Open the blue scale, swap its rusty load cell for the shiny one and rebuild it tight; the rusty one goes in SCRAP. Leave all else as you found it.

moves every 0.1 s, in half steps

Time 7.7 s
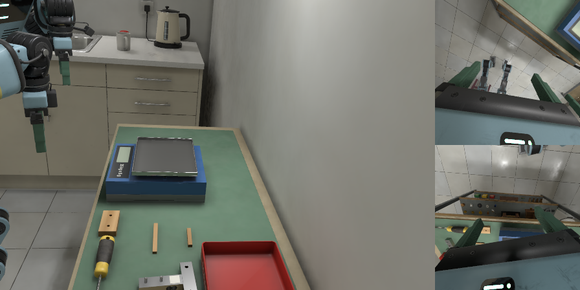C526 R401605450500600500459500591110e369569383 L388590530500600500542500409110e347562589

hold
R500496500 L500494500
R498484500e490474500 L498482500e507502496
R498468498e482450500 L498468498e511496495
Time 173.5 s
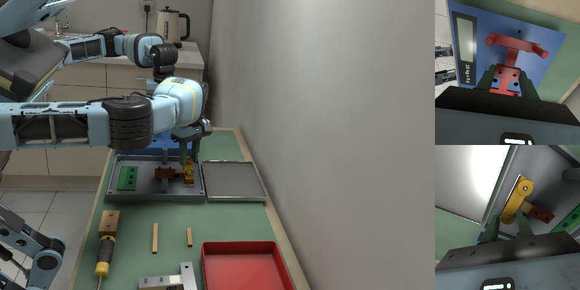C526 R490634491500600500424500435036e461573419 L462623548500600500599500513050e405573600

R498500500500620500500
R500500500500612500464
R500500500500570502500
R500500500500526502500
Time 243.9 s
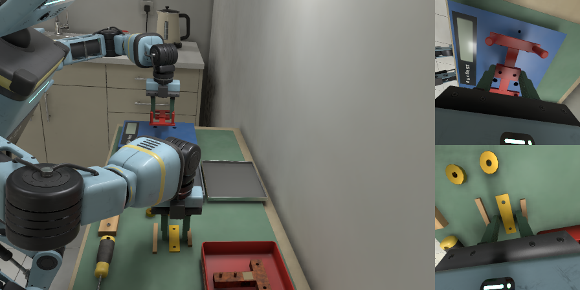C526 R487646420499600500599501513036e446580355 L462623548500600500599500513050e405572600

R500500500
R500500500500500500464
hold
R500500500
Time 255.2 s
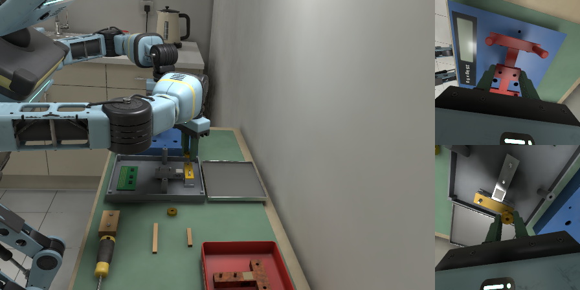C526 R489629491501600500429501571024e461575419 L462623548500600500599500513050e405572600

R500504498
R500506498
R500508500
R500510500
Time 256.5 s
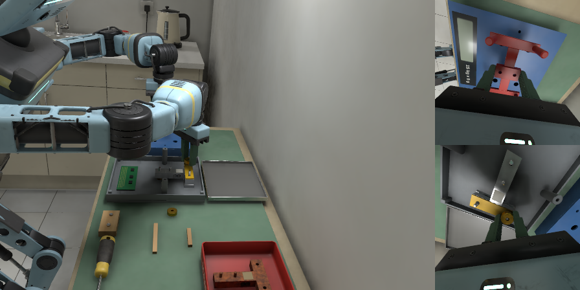C526 R490635491501600500429501571024e461578419 L462623548500600500599500513050e405572600

hold
hold
hold
hold
R500500498500550502500
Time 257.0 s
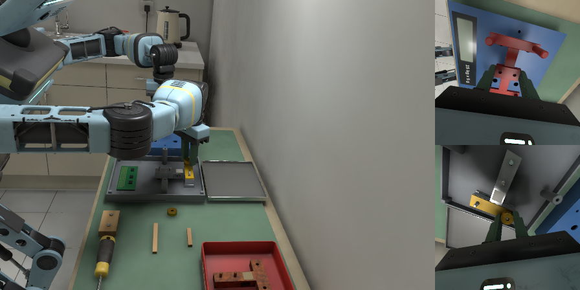C526 R490635491501600500432501573024e461578419 L462623548500600500599500513050e405572600

R500500496500598504500
R500502496500618504500
R500502498500622502500
R500502498500622502500
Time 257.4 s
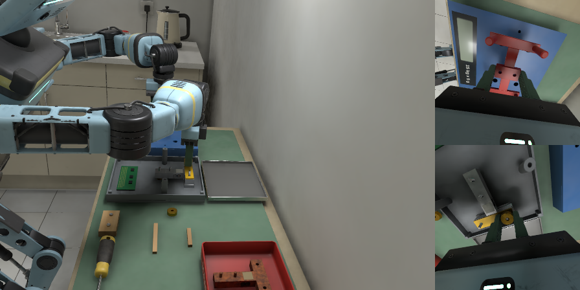C526 R490635491500600500512500599024e461578419 L462623548500600500599500513050e405572600

R498502498500622502500
R498502498500620502500
R498502498498620502500
R500502498498620502500
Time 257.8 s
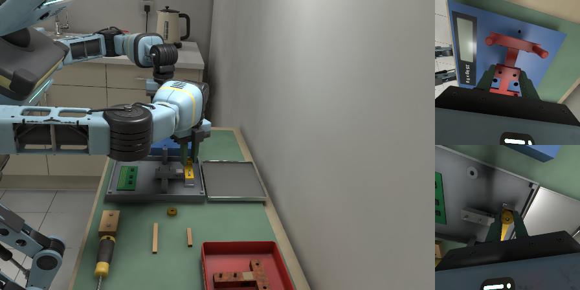C526 R490635491500600500585500553024e461579419 L462623548500600500599500513050e405572600

R500502500498620502500
R500502500500620502500
R500502500500620502500
R500502500500620502500
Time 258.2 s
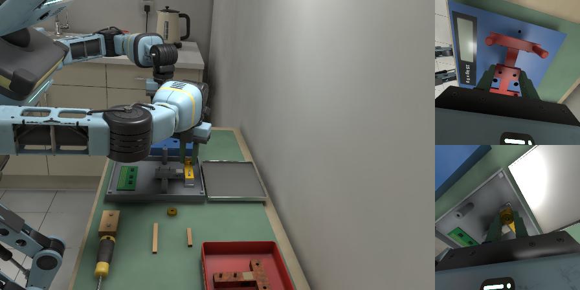C526 R489635491500600500595500468024e461579419 L462623548500600500599500513050e405572600

R500502500500620502500
R502502500500620502500
R502502500500620502500
R502502500500620502500
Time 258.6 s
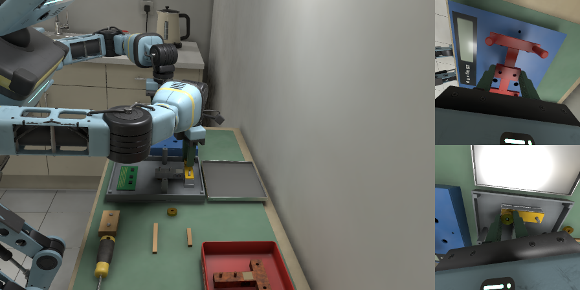C526 R489635491500600500544500410024e461580419 L462623548500600500599500513050e405572600

R502502500500620502500
R502502500500620502500
R502502498500620502500
R502502498498620502500
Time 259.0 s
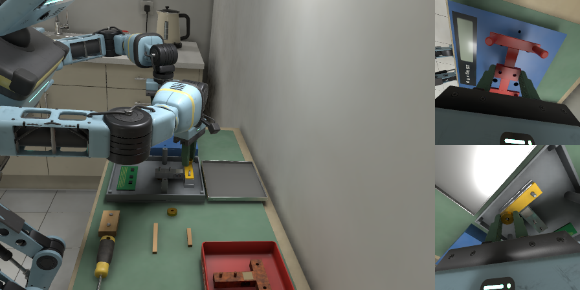C526 R489635491500600501449500414024e461581419 L462623548500600500599500513050e405572600

R502502498498620502500
R502502498498620502500
R502502496498614502500
R502502496498572502500
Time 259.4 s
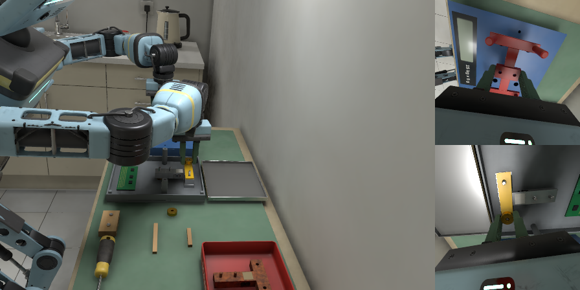C526 R489635491500600501402500480024e461581419 L462623548500600500599500513050e405572600

R502502496498526502512
hold
hold
hold
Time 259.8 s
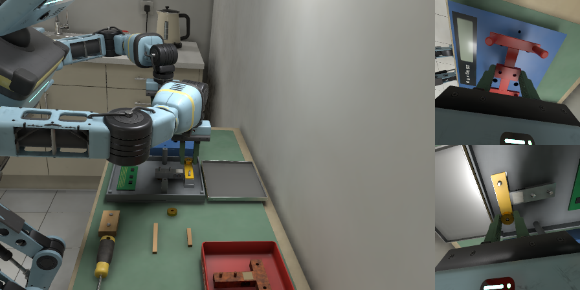C526 R490635491500600500401500485034e460581419 L462623548500600500599500513050e405572600

hold
hold
R498498502500492500500
R500498502502450500500
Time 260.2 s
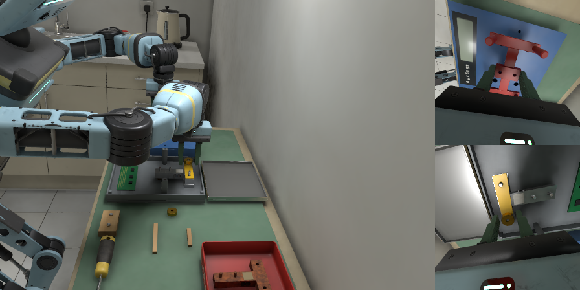C526 R489635491499600500403499478036e460582419 L462623548500600500599500513050e405572600

R500500500502406500500
R500500500500386498500
R500500500500380498500
R500500500502380498500
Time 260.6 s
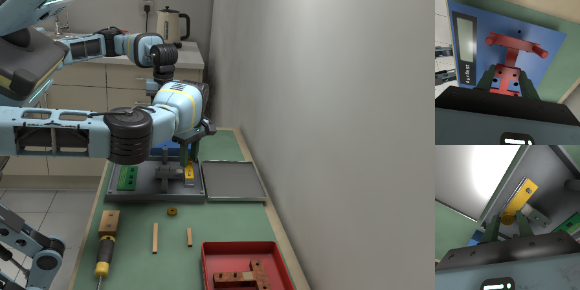C526 R490635491500600500452500412036e460581419 L462623548500600500599500513050e405572600

R500500500502380500500
R500500500500380500500
R498500500500380498500
R498500500502380498500
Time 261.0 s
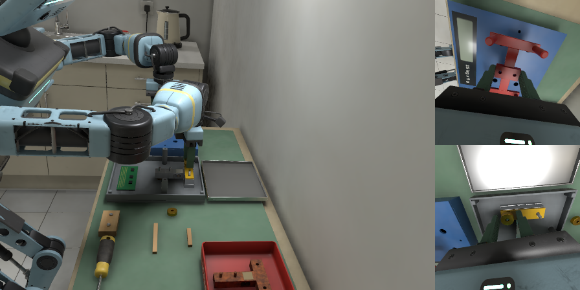C526 R489635491500600500527500404036e461580419 L462623548500600500599500513050e405572600

R500500498502380500500
R500500500500382500500
R500500500500380498500
R500500500502380498500
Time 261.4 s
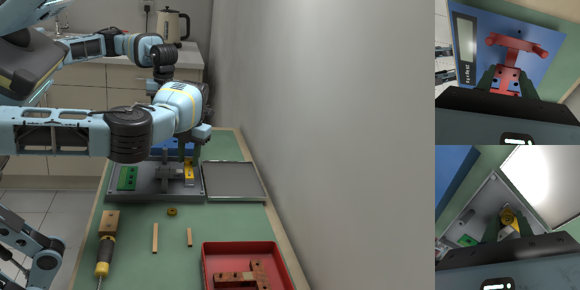C526 R489635491500600500596500471036e461580419 L462623548500600500599500513050e405572600

R500500498502380500500
R500500500500380500500
R502500500500380498500
R500500500502380498500
